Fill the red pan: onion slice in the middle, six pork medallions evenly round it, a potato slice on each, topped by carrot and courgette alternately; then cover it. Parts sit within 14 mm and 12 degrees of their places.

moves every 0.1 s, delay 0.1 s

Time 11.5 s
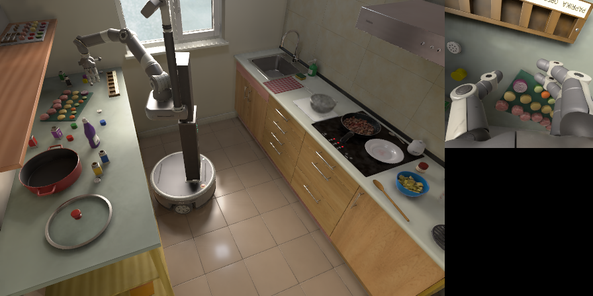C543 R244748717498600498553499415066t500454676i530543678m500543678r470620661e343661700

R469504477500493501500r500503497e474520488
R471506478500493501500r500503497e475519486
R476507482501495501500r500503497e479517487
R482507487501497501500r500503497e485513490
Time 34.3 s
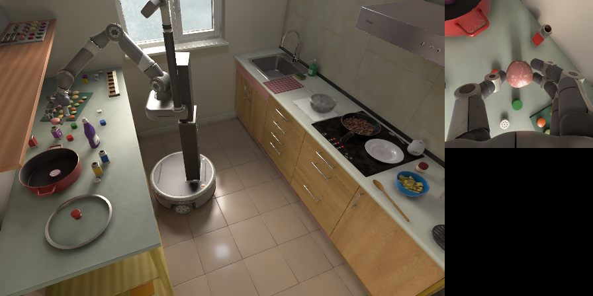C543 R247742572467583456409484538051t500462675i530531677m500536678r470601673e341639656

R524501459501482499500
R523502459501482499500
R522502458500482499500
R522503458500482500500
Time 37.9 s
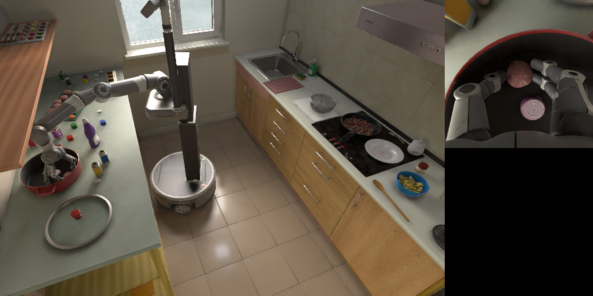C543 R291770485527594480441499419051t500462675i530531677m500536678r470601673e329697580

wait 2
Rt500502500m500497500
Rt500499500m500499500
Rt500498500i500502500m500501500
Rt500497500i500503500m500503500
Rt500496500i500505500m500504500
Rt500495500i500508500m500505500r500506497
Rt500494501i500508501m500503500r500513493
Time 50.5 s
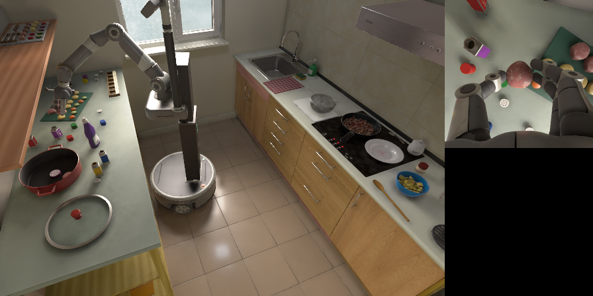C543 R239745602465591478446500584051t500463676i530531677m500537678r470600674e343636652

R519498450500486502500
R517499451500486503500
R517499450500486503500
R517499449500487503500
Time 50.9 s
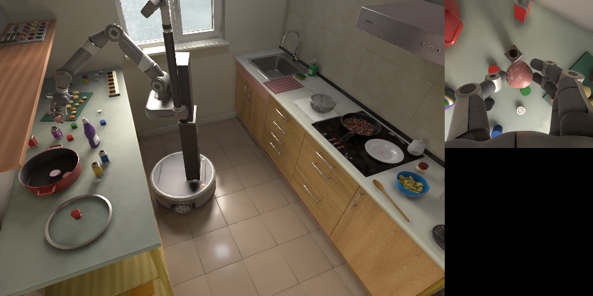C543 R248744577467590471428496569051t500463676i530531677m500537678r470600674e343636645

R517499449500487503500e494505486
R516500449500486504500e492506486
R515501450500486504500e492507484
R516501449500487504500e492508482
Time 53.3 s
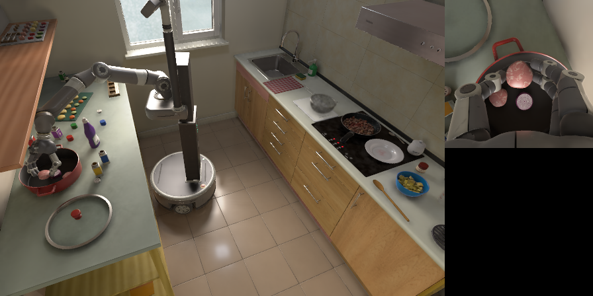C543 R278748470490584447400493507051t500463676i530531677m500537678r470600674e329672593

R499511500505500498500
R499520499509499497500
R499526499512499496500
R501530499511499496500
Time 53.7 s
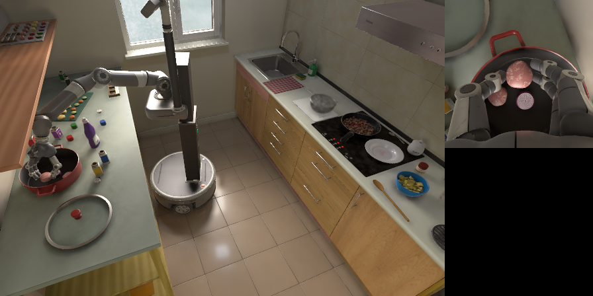C543 R277754470494589456400496506051t500463676i530531677m500537678r470600674e330678587

R501529499509500498500
R500525500505500499500
R500520500
R499515501
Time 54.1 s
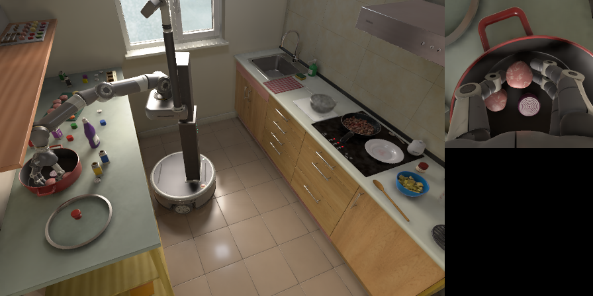C543 R278767470498594466400499505051t500463676i530531677m500537678r470600674e334693576

R500509500
R500504500
hold
hold
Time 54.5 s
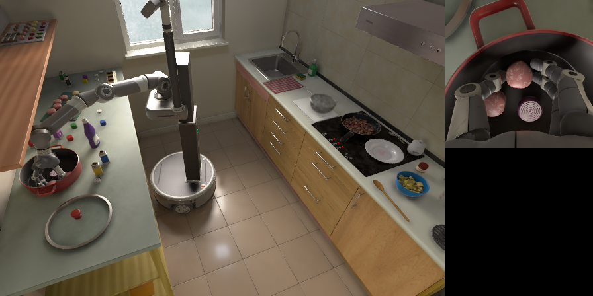C543 R278770470497594465400499505051t500463676i530531677m500537678r470601674e334695576

Rt500503500m500495499
R500500500t500501500m500498500
Rt500499500i500501500m500501500
Rt500498500i500503500m500502500
Rt500496500i500504500m500503500
Rt500495500i500505500m500504500
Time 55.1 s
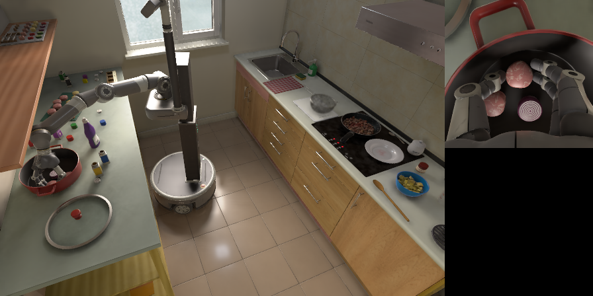C543 R278770470497594466400499505054t500462676i530531677m500538678r470600674e334695576

Ri500508501m500504500r500509495
Rm500501500r500521486
Rr500522485
Ri500502500
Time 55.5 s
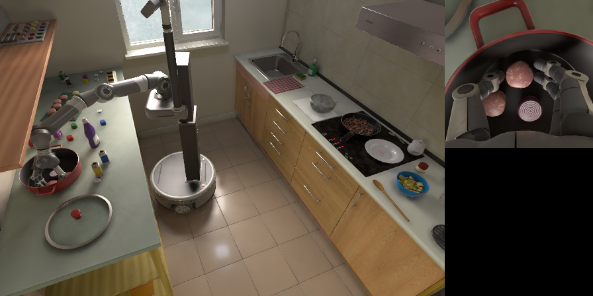C543 R278770470497594465400499505061t500458676i530539678m500542678r470609669e334695576

R500499500t500499500r500506495
R501494500500501502500r500503497
R500488502499502504500
R498484508497503506500
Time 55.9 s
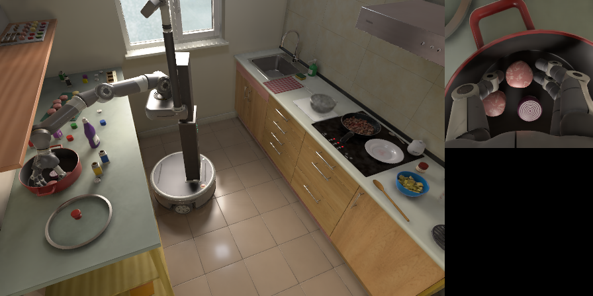C543 R278769469495594465400497506062t500457676i530541678m500541678r470623659e333691577

R496484516497505507500r500503497
R493482528497506507500
R490479537497507507500r500504496e497451539
R488477544497507506500e500454540
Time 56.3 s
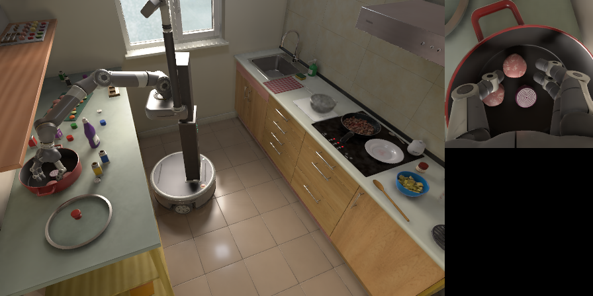C543 R276763476484591462402488513062t500457676i530541678m500541678r470622660e332675587

R487478547497507504500
R486480548497507503500r500503497
R486483549498507503500t500498500i500502500m500502500
R484486551499507502500r500503497
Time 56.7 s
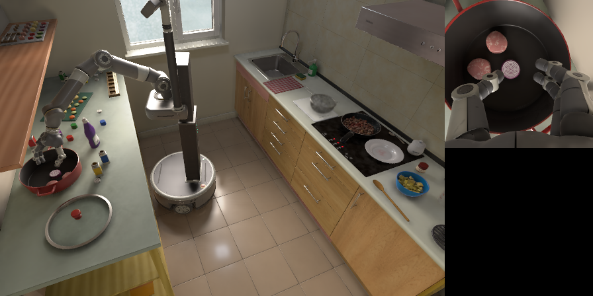C543 R268752499471587460405481526062t500457676i530541678m500541678r470622660e335652608

R484489550499507500500i500502500
R483491550499507499500
R483493551499507499500
R483494552499507498500r500503497e501489533
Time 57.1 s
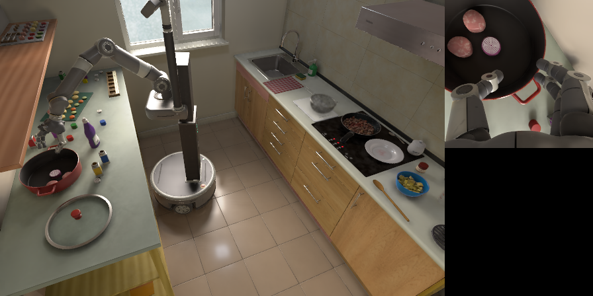C543 R262747519467586461409481535065t500455676i530543678m500543678r470621660e337645618

R483496551499506498500
R481497551499506498500
R482499551499507497500r500503497
R482499551500507496500
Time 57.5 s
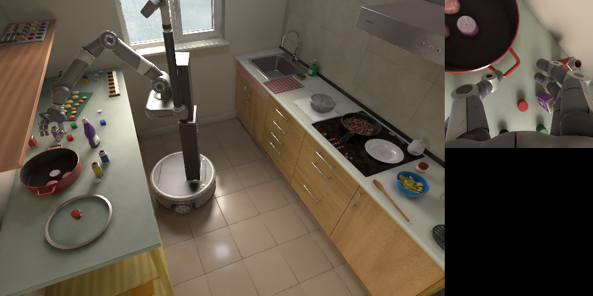C543 R254745542465586462412483545065t500455676i530543678m500543678r470620661e338640632

R482500552500506496500r500503497
R481500551499506497500r500503497
R482501551499506497500r500506494e497503529
R481502551500507497500e496505528
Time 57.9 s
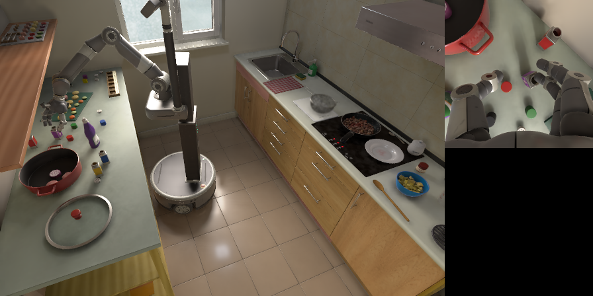C543 R246745565465587465416488554065t500455676i530543678m500543678r470618663e338639644

R480502551500507497500r500507494e497505525
R480502550499506497500
R480502550499506497500r500503497
R479503551500507497500r500503497
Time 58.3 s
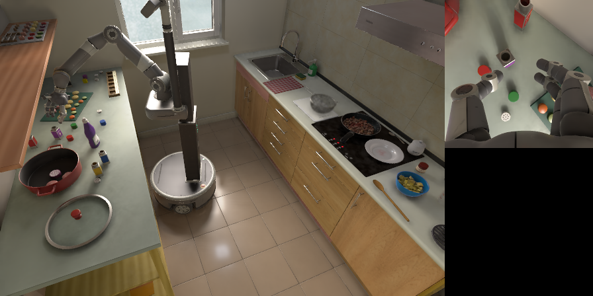C543 R238746587466588467422493562065t500455676i530543678m500543678r470622660e337642656

R480503550500507497500
R480504549500507497500r500505496
R479504550500507497500
R478505550499507497500r500503497
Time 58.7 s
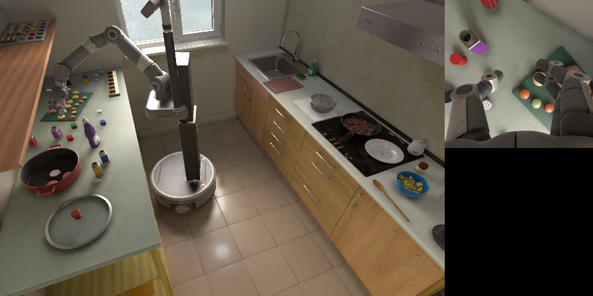C543 R229747610467590470428497570065t500455676i530543678m500543678r470622660e335645665

R478505550499506498500e491517519
R478506549500506498500e490518517
R478506548500507498500e489519514
R477506548500507498500e488520512
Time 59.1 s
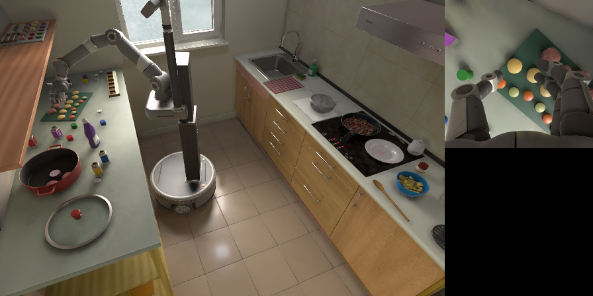C543 R219750632468591472435501576065t500455676i530543678m500543678r470625657e331653672

R477506549500507498500e487522511
R477506549500507498500
R478506549500506498500
R478506549501504499500
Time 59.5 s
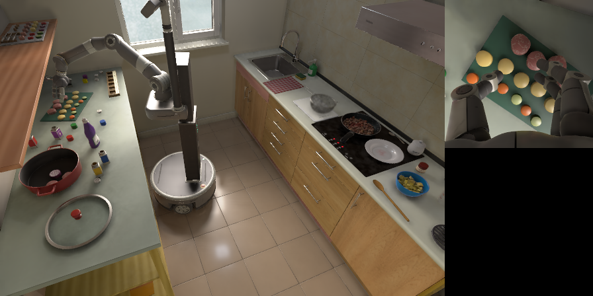C543 R209752654469592475444503583065t500455676i530543678m500543678r470625657e326663678

R477507549503502499500
R479507542503501500500
R482507534503501500500
R486507529
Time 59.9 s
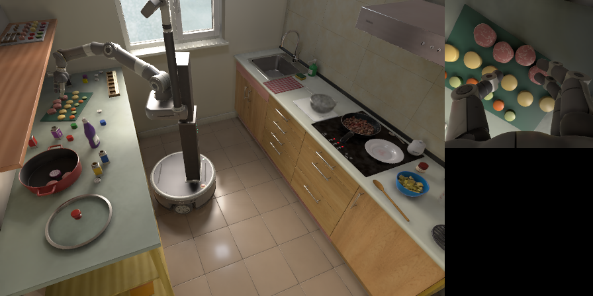C543 R199756677470593479447502585065t500455676i530543678m500543678r470625657e316682678

R490509520502500500500
R493512513502500500500
R496514505
R499514501
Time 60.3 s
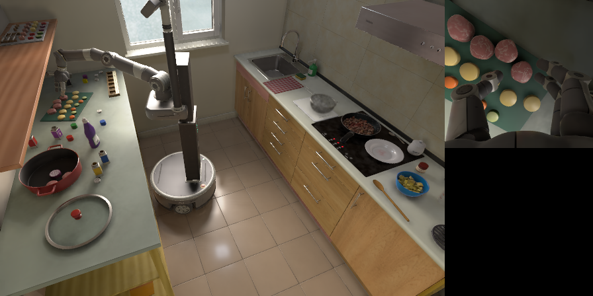C543 R195760685471594481447501585065t500455676i530543678m500543678r470625657e312693676

R500507500
hold
hold
R500500500
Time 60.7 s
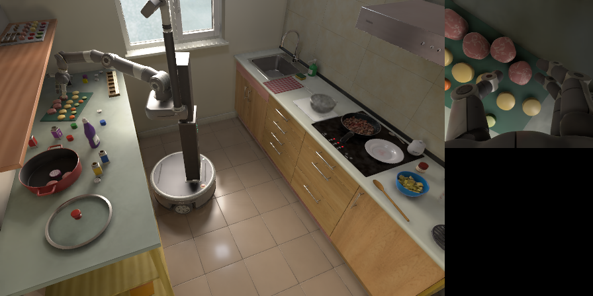C543 R195763685470594481447500585065t500455676i530543678m500543678r470625657e312693677

R500501501
R499504502500502500500
R498507502500504500500
R498511501501504500500
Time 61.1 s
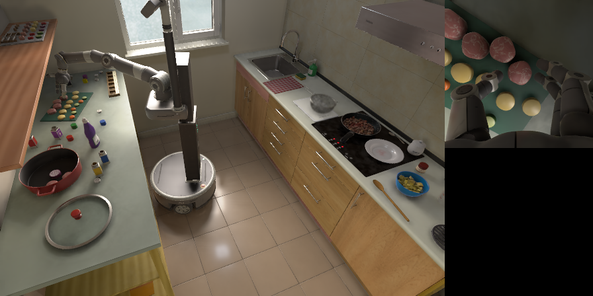C543 R195764685470594482449500586065t500455676i530543678m500543678r470625657e312694677

R499513500501504500500
R500510500
R501506501
R500503501
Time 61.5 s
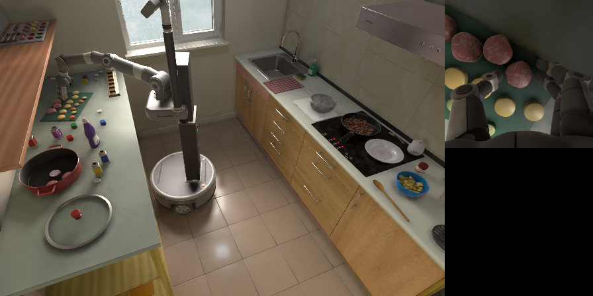C543 R194769685469594484453500588065t500455676i530543678m500543678r470625657e312694677

R500501500
hold
hold
Rt500506500i500494500m500494500
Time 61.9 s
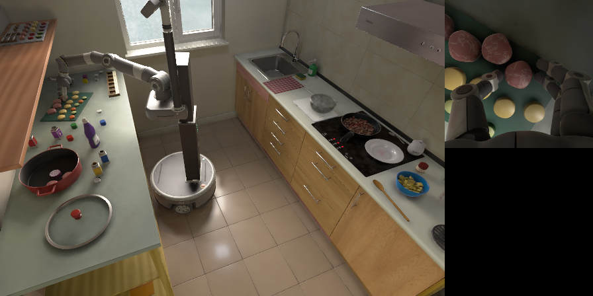C543 R194770685469594484453500588065t500455676i530543678m500543678r470625657e312694677

Rt500504500i500498500m500497500
Ri500497499m500497499r500497503
Rt500506499i500496499m500496499r500493506
Ri500495499m500496499r500493506
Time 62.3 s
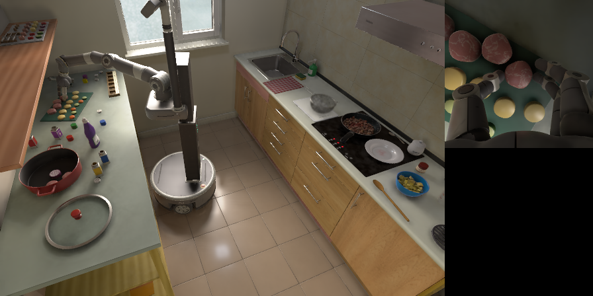C543 R194770685469594484453500588058t500459676i530539678m500539678r470624658e312694677

Ri500496500m500496500r500492506
R500499500t500504500i500497500m500496500r500492506
R500497500i500498500m500495500r500492506
R500494500t500504499i500498500r500492505
